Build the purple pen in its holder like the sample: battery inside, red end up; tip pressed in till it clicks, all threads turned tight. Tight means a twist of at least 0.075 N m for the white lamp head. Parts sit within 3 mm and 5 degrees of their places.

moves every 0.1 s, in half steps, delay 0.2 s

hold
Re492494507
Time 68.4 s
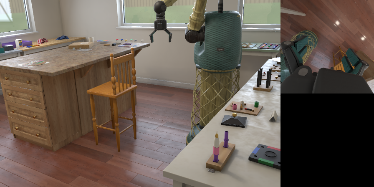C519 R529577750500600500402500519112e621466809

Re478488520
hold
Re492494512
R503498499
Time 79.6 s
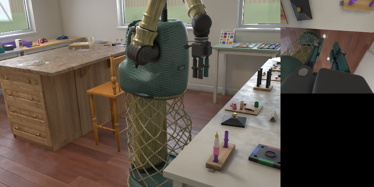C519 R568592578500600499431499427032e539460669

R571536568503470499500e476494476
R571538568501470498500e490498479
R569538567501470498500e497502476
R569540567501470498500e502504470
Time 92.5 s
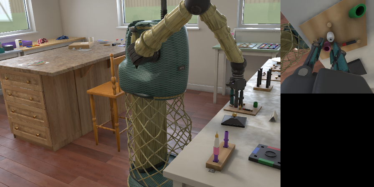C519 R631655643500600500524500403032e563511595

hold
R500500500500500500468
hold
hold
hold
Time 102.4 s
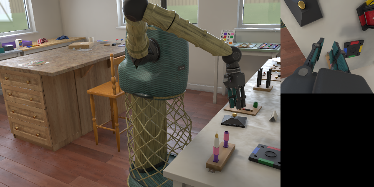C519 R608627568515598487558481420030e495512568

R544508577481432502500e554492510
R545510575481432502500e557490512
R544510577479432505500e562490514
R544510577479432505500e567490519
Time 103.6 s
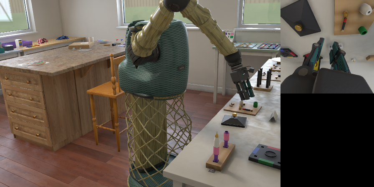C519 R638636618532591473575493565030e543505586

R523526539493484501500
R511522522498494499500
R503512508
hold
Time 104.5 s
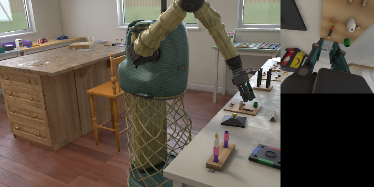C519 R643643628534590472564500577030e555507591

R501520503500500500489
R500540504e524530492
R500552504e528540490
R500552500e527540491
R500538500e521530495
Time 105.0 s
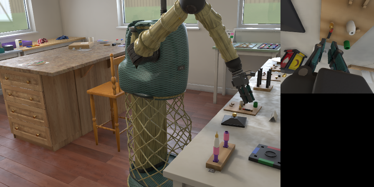C519 R643649628534590472564500577019e560512590

R499522502500500500500e513518496
R499510502
hold
hold
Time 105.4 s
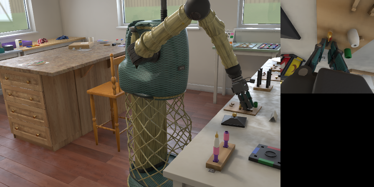C519 R643656628534590472564500577019e563517589

hold
hold
R500500500500500500481
hold
hold
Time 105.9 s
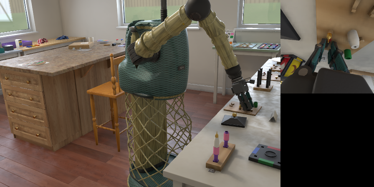C519 R643656628534590472564500577019e563517589

hold
R500492500
R500476500
R496454503e477466510
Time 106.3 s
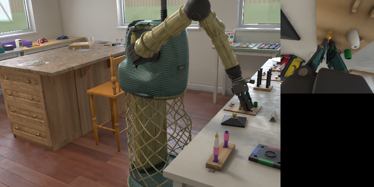C519 R643656628534590472564500577009e562516589

R490436506e465454511
R480434512e460452511
R467450516e464460508
R451480524e475476505
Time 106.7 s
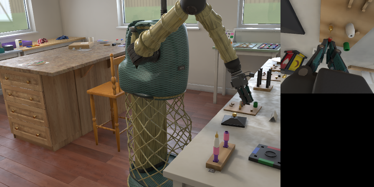C519 R641643630534590472564500577009e555507591

R440512530e490496497
R440538530e509516491
R449554525e523534487
R467554516e527540487
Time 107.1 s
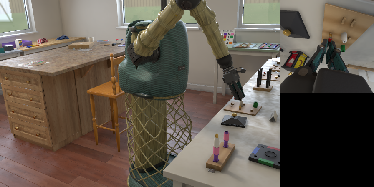C519 R630643635534590472564500577009e552504592

R482544509e525536491
R493532505e520526492
R496522503
R500512500
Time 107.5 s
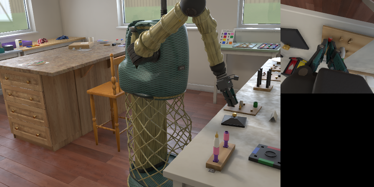C519 R624655638534590472564500577009e558513588

R500504500
hold
hold
hold
R500500500500500500521
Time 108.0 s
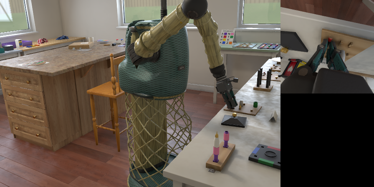C519 R623656638534590472564500577009e559514588

hold
hold
hold
R502490501
R502474501
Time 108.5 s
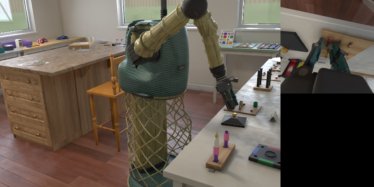C519 R623656638534590472564500577030e559514588

R494462503508500511500e469462508
R486456509518500525500e449476485
R480458517527500534500e442502461
R469470525533500537500e455510465
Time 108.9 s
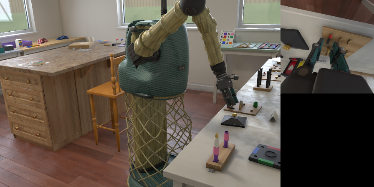C519 R623650639528593476564501577030e552509588

R466484530532500534500e474516473
R475498526521500524500
R485506517511500513500
R493506505506500505500
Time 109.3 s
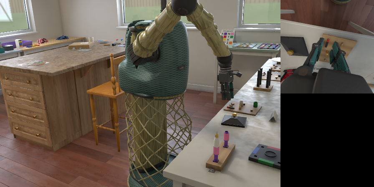C519 R616644644504600497564500577030e546512582

hold
R499500502
hold
hold
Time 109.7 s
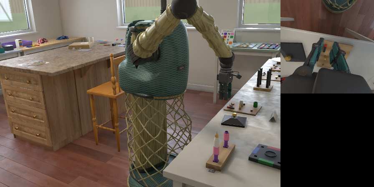C519 R615645645500600500564499577030e546513580

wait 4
R501502498
hold
R500500500
hold
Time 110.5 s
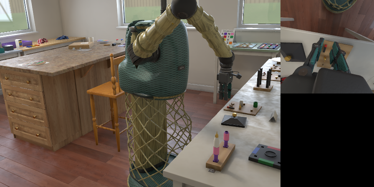C519 R615646645500600500564500577030e546514580

R499500502500500500489
R500516500
R502536501499502502500
R502552501
R504556502e532532499
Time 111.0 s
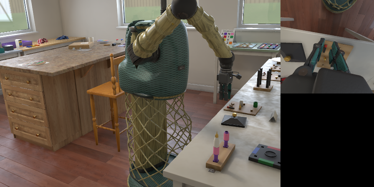C519 R615648645500600500564500576019e548515581

R502544501
R500526500
R499512502
R499506502
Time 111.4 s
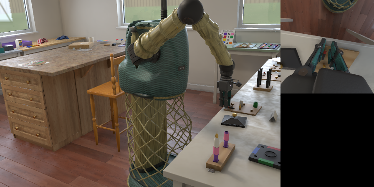C519 R615659645499600500565500576019e554520581

hold
hold
hold
R499506502500500500491
R499506502500500500491
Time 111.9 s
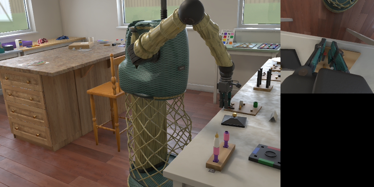C519 R615659645500600500565500576019e554520581

R499506502502500501491
R500506500502500501490
R500504500
hold
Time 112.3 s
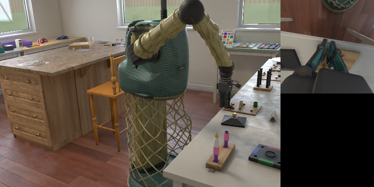C519 R615659645500600500565500576010e554520581

hold
hold
R500498500
R501480498
R498458490497508501500
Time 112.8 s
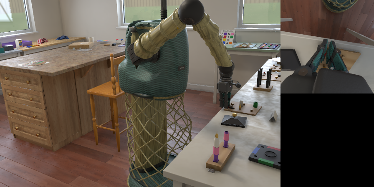C519 R615659645500600500565500576009e554520581

R492442469489526499500e461450509
R486440450483544498500
R482450439477560497500
R482462434471570494500e490424558
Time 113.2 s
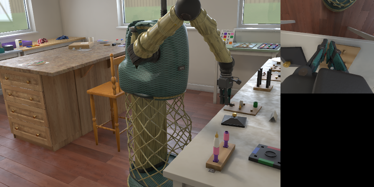C519 R614650640500600495575503566009e546510583

R484468435469572491500e499430563
R484472435469572486500e503436564
R481474432469572482500e507442565
R482476430469572477500e510450564
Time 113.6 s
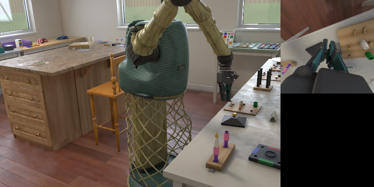C519 R610641626498597475598506518009e544495596

R481478432468570474500e513458561
R481480432466568469500e515466557
R481482432467566465500e518472552
R482482430467564463500e522480545
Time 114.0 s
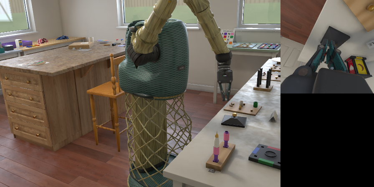C519 R606636610497589455593486465009e546485608

R482482430467562460500e522486536
R482484430467558456500e522494527
R480484429467556451500e521500520
R480484429466554449500e520506508
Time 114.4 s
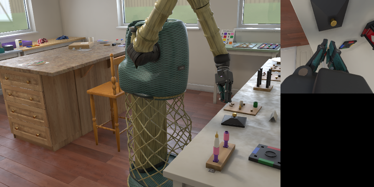C519 R602632595495577436558450436009e549482615

R482486430465550446500e520514497
R482488430466546444500e519520490
R482488430465542441500e517524480
R482488430464540439500e513528471
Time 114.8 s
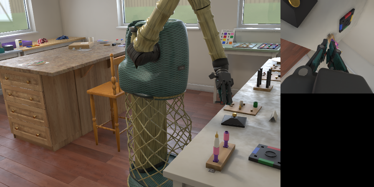C519 R597628579494561421505421439009e552484615

R480488429465536437500e509532464
R480490429464532434500e506536458
R481490432465528432500e503540452
R481492432466524431500e498544447
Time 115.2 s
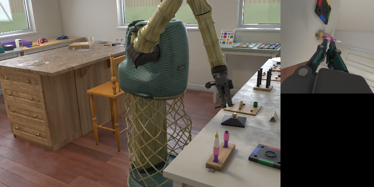C519 R593626565493544410458417463009e553489610

R480492429464520430500e492548442
R480492429464518430500e487552439
R480494429465512428500e481554436
R480496426469508434500e478552439
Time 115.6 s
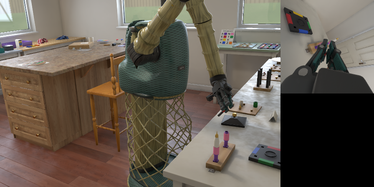C519 R589623548492520402412452497009e551500594

R479498428474504450500e473544448
R481502436484502467500
R488504458490500484500
R493506478
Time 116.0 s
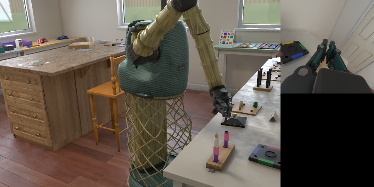C519 R584622531492502400400495508009e545510583

R498504490500498500500
R500500496501500498500
R498500499
R499500502500500500500
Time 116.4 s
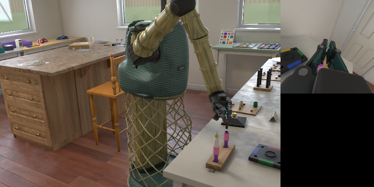C519 R583623526492500400400500508009e544511581

hold
hold
R500500500
hold
